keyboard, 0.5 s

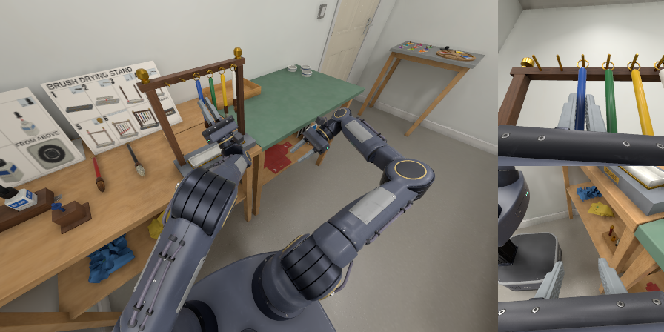R 206 508 507, -74 60 -29, -40 -5 92, 50. L -144 267 501, -49 -75 45, 67 0 74, 12. Base. Camera 1382, 0 75 66, 100 0 0

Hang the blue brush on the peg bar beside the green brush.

L> a1 f3 w1 z16
